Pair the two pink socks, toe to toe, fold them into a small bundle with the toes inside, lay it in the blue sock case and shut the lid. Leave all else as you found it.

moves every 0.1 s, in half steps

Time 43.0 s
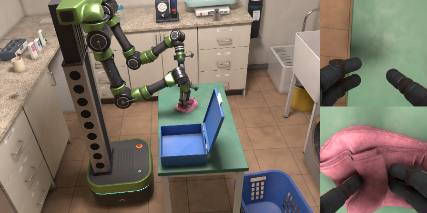C536 R516770634500600500457500410031t500479646i512527646m488526646e426740612 L514748683506600497503497400030t500524645i512477646m488477646e436735715

Rt500506499i500496500m500495500
Rt500506499i500496500
Rt500506499i500496500m500495500
Rt500505500i500496500
Rt500504500i500496500m500495500
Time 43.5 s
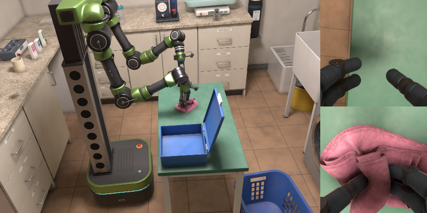C536 R516770634500600500457500410019t500486646i512523646m488521646e426740612 L514748683506600497503497400030t500524645i512477646m488477646e436735715

Rt500505500i500495500m500495500
Rt500505500
Rt500506500i500501500m500495500
Rt500507499i500501500m500495500
Rt500502499m500495500
Rm500494500
Rt500505498i500497500m500496499
Rt500515493i500491497m500490496
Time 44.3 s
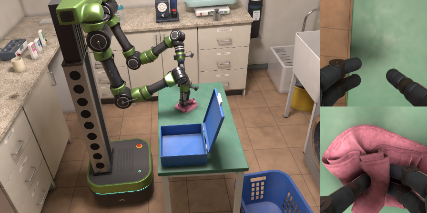C536 R516770634501600500457500410013t500490646i512522647m488517647e426740612 L514748683506600497503497400030t500524645i512477646m488477646e436735715

Rt500523488i500484495m500484493
Rt500524487i500482494m500482493
Rt500521488i500485495m500483493
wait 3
R497494499
R497482499
R498464501
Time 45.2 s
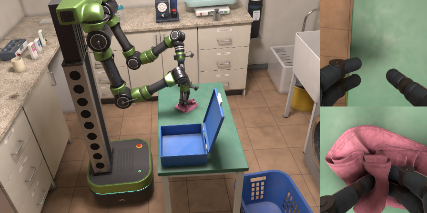C536 R516769634500600500457500410005t500495644i512518645m488516646e426740612 L514748683506600497503497400030t500524645i512477646m488477646e436735715

R498448501
R497436499
R497428495500502500500
R496424481501510497500
R493420465502518496500
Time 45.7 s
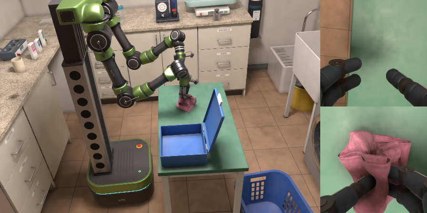C536 R516757633501600500456500410005t500495644i512518645m488516646e430739612 L514748683506600497503497400030t500524645i512477646m488477646e436735715

R492416447502526496500
R490414434502532496500
R488412428501534495500
R487416429501534495500
R488430440501530495500
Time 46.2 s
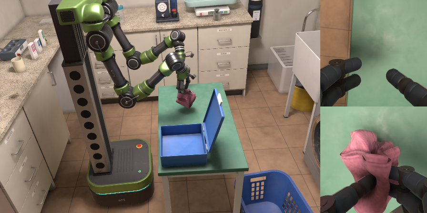C536 R514740621505600501438504422005t500495644i512518645m488516646e433738610 L514748683506600497503497400030t500524645i512477646m488477646e436735715

R491446457502522496500
R495468475501514497500
hold
R498496497
hold
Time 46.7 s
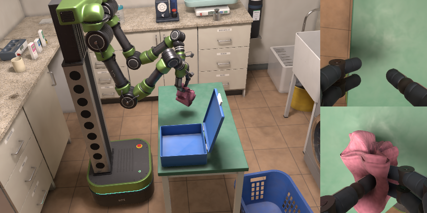C536 R514733615507600502430506428005t500495644i512518645m488516646e436738608 L514748683506600497503497400030t500524645i512477646m488477646e436735715

hold
hold
hold
hold
hold
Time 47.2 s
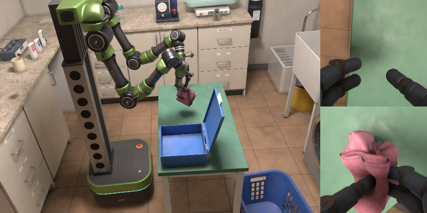C536 R513733615507600501430506428005t500495644i512518645m488516646e436738608 L514748683506600497503497400030t500524645i512477646m488477646e436735715

hold
hold
hold
hold
hold
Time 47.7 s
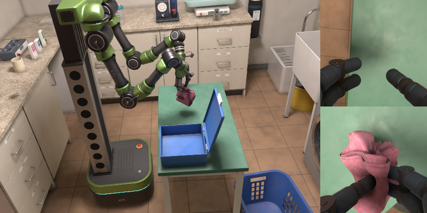C536 R513733615507600501430506428005t500495644i512518645m488516646e436738608 L514748683506600497503497400030t500524645i512477646m488477646e436735715

hold
hold
hold
hold
hold
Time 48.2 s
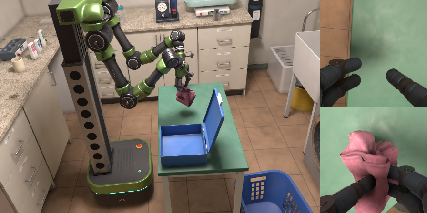C536 R513733615507600501430506428005t500495644i512518645m488516646e436738608 L514748683506600497503497400030t500524645i512477646m488477646e436735715

hold
hold
hold
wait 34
R497496499
R496494489500504500500
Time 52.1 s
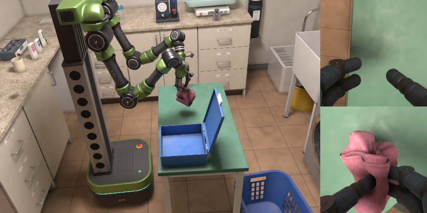C536 R513733615507600501430506428005t500495644i512518645m488516646e436738608 L514748683506600497503497400030t500524645i512477646m488477646e436735715

R494488474501510497500
R490480448502520496500
R486472425503530494500
R482466402503538494500
R481464388501542495500
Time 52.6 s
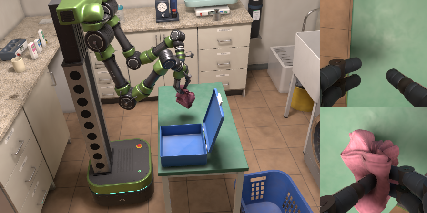C536 R512729604510600502421509439005t500495644i512518645m488516646e435738605 L514748683506600497503497400030t500524645i512477646m488477646e436735715

R480470378500546496500
R481478372499548498500
R481488368499550503500
R480496366500550507500
R480500363501552509500
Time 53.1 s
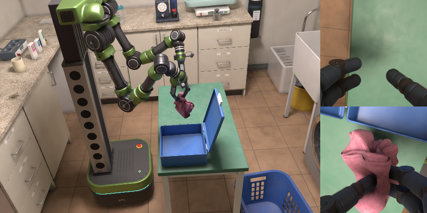C536 R508725577510599499405509469005t500495644i512518645m488516646e436737598 L514748683506600497503497400030t500524645i512477646m488477646e436735715

R481504363501550509500
R480508366501546509500
R481516372501538509500
R482532386502528508500t500519489
R483550399501518506500
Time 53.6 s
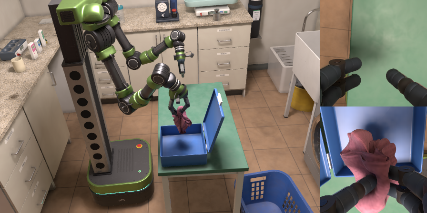C536 R505728550503600499400503499004t500496644i512518645m488516646e439734588 L514748683506600497503497400030t500524645i512477646m488477646e436735715

R485566419500508504500
R489576437500502504500
R493580460
R495582480
R498580492
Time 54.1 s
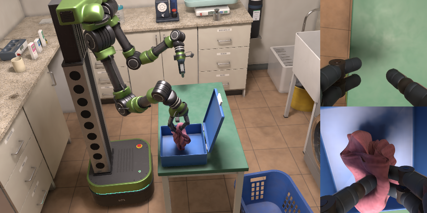C536 R503744537500600501400500502004t500496644i512518645m488516646e434735588 L514748683506600497503497400030t500524645i512477646m488477646e436735715

R497578499
R498576501498498501500
R497570502
R498562501
R498552501
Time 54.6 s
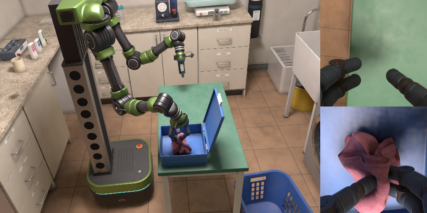C536 R503759537499600500400499501004t500496644i512518645m488516646e429737593 L514748683506600497503497400030t500524645i512477646m488477646e436735715

R498542501
R497532502
R498522501
R497516502
R498510501
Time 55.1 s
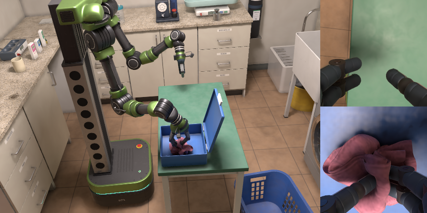C536 R503766537499600500400499501004t500496644i512518645m488516646e428738594 L514748683506600497503497400030t500524645i512477646m488477646e436735715

hold
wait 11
R498500501
R498498501t500506496i500495498m500492497
R498494501t500483502i500509501m500510500
Rt500470502i500520501m500522500
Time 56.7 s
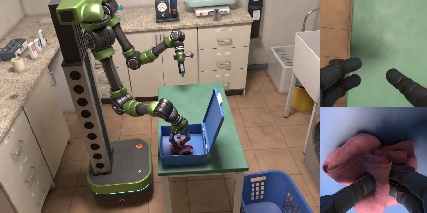C536 R503766537499600500400499501008t500493644i512519645m488516646e428738594 L514748683506600497503497400030t500524645i512477646m488477646e436735715

R496494500t500470502i500522501m500525500
R497496502t500469499i500520500m500523500
Rt500482499i500509500m500513500
Rt500494500i500502501m500503501
R498498501t500502500
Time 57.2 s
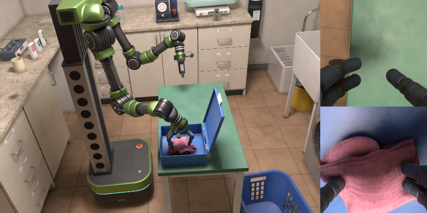C536 R503766537499600500400499501070t500456645i512541646m488543646e428738594 L514748683506600497503497400030t500524645i512477646m488477646e436735715

Rt500508500i500495500m500494500
Rt500512499i500492499m500491499
Rt500514499i500490499m500489499
Rt500510499i500492499
Ri500494500m500494500
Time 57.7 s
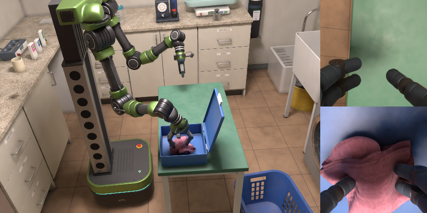C536 R503766537499600500400499501045t500471644i512532646m488532646e428738594 L514748683506600497503497400030t500524645i512477646m488477646e436735715

Ri500496500m500496500
Rt500501500
Rt500500501
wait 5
R499490503
R499480503t500499500
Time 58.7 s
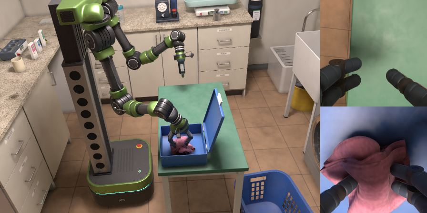C536 R503765537499600500400499501040t500472645i512528646m488529646e428738594 L514748683506600497503497400030t500524645i512477646m488477646e436735715

R499464503
R498448501502500499500
R504428500502500496500
R511412498505500493500i500500501m500501501
R523398496510498485500t500491501i500509501m500508501
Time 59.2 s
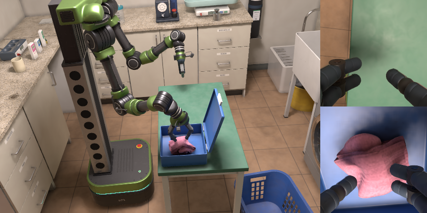C536 R504753537502600501400502501041t500471645i512528646m488529646e431737591 L514748683506600497503497400030t500524645i512477646m488477646e436735715

R533390493515498478500t500489500i500511500m500510500
R542382489521496469500
R548378486526496464500t500495500i500505500m500505500
R552374486526494462500
R554374485526494462500
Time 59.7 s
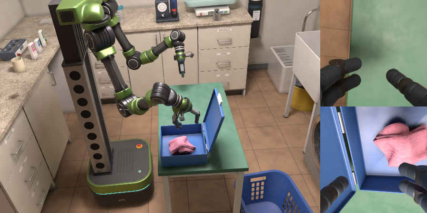C536 R514729534524596517403524500062t500460645i512539647m488539647e438731579 L514748683506600497503497400030t500524645i512477646m488477646e436735715

R558374485524492463500
R563378484526492464500
R570382485523490468500
R575392486522490471500
R577404490520490475500
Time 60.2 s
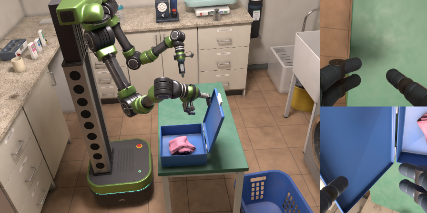C536 R529705531543584535411545500062t500460646i512539647m488539647e447721565 L514748683506600497503497400030t500524645i512477646m488477646e436735715

R574420492516492479500
R560440495512494484500
R542460496
R522478499503500494500
hold
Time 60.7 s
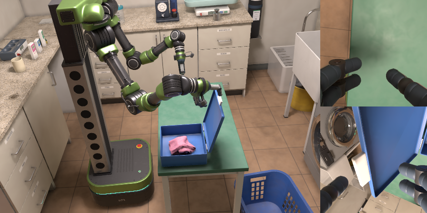C536 R540695530548577542415553501062t500460646i512539647m488539647e454713559 L514748683506600497503497400030t500524645i512477646m488477646e436735716

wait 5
R498496504
hold
hold
hold
R500504504t500504500i500496500m500496500
R507512508t500505500i500495500m500495500
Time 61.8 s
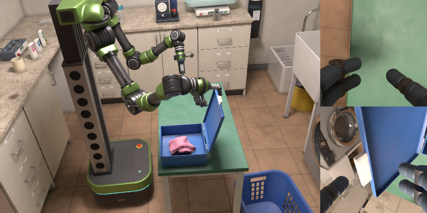C536 R540695530549577541415553501059t500461646i512538647m488538647e454713560 L514748683506600497503497400030t500524645i512477646m488477646e436735716

R514524513t500505500i500495500m500495500
R522532517t500505500i500495500m500495500
R524538521t500503500i500498500m500498500
R525538523500502500500t500509498i500493499m500493499
R513534522t500503499i500497499m500497499
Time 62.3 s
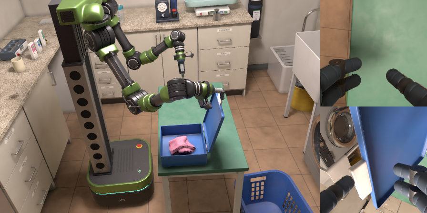C536 R545701533549577541416554502046t500468645i512531646m488531646e454715563 L514748683506600497503497400030t500524645i512477646m488477646e436735716

R498526520t500505499i500495499m500495499
R464516518t500500501i500501500m500501500
R433502516t500504501
R405496512500498504500t500507501
R389492509t500513500
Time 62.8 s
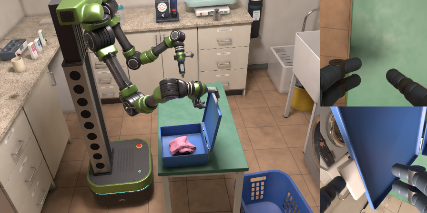C536 R536701535551576541416555503057t500457646i512530646m488530646e449720566 L514748683506600497503497400030t500524645i512477646m488477646e436735715

R381498509t500516499
R379506510t500519499
R382518511t500519498
R384530512t500519498
R389544512t500516498
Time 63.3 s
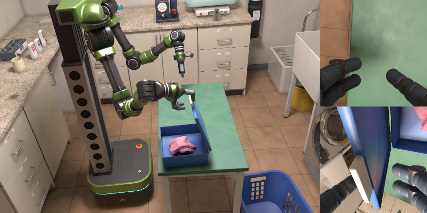C536 R512703537550576541416554502038t500475645i512530646m488531646e437727568 L514748683506600497503497400030t500524645i512477646m488477646e436735716

R391540508t500499500
R394548504t500492501
R400560503t500491501
R410572504t500494501
R419582503
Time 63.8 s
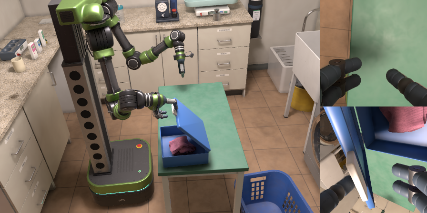C536 R492715537549577541415553502045t500469645i512530646m488531646e425733576 L514748683506600497503497400030t500524645i512477646m488477646e436735716

R429588505
R435594503
R444598503
R451602503
R463598503
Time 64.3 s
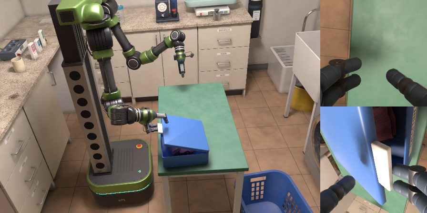C536 R480735537549577541415553502046t500468646i512531646m488531646e417738588 L514748683506600497503497400030t500524645i512477646m488477646e436735715

R471590503
R480578502
R488566503
R492554502
R494546501
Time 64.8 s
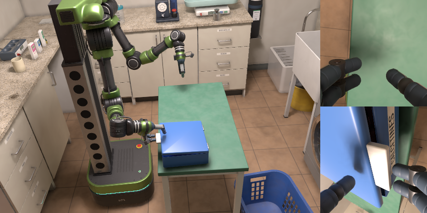C536 R477750538549577542415553502046t500468646i512531646m488531646e415740595 L514748683506600497503497400030t500524645i512477646m488477646e436735715

R496536500
R498532501
R498526501
R498524501
R499522503
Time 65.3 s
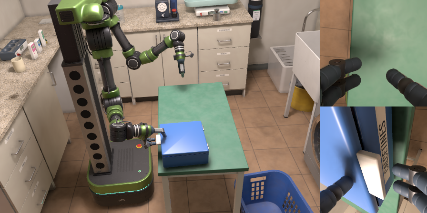C536 R476755537550576541416554502048t500466646i512531646m488531646e414740596 L514748683506600497503497400030t500524645i512477646m488477646e436735715

R501520502
hold
Rt500504499
hold
hold
R499510503t500495500i500510500m500510500
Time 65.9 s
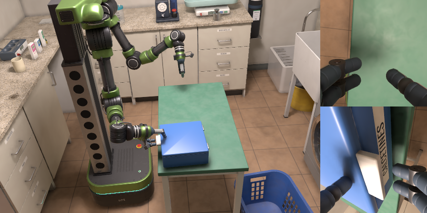C536 R476756537550576541416555501049t500465645i512531646m488531646e414740597 L514748683506600497503497400030t500524645i512477646m488477646e436735715

R497508502t500485500i500517500m500517500
R489506502t500483500
R485498502t500485500i500510500m500510500
R476488502t500491500
R470478504t500500501
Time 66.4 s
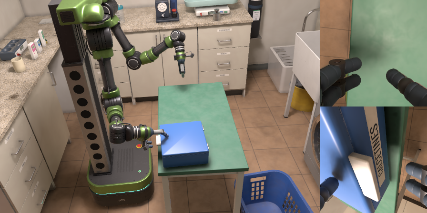C536 R474757537549577541415553502084t500446645i512547646m488547646e414740597 L515748683506600497503497400030t500524645i512477646m488477646e437735715

R465470504t500504500
R464464502t500505500
R469450502t500503500
R473436502
R478422501
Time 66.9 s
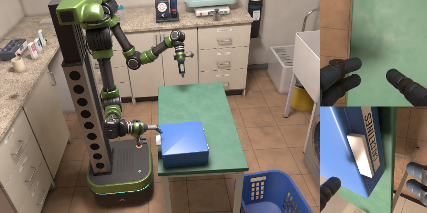C536 R468749537549577541415553502080t500451645i512548647m488548646e413740596 L514748683506600497503497400030t500524645i512477646m488477646e436735715

R480418502
R485428502
R488444503
R493466504
hold
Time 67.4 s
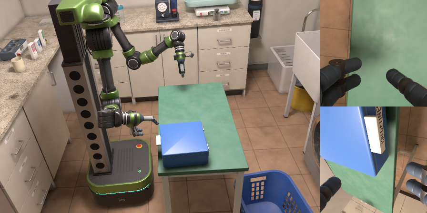C536 R465736538549577541415553502080t500451645i512548647m488548646e413739592 L514748683506600497503497400030t500524645i512477646m488477646e436735715

hold
hold
hold
hold
hold
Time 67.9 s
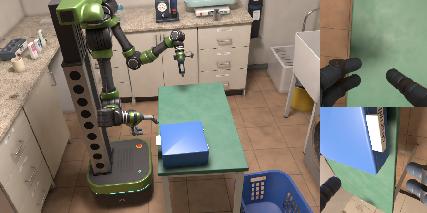C536 R465735538549577541415553502080t500451645i512548647m488548646e413739592 L514748683506600497503497400030t500524645i512477646m488477646e436735715

hold
hold
hold
hold
hold
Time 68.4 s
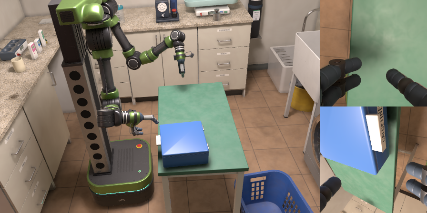C536 R465735538549577541415553502080t500451645i512548647m488548646e413739592 L514748683506600497503497400030t500524645i512477646m488477646e436735715

done
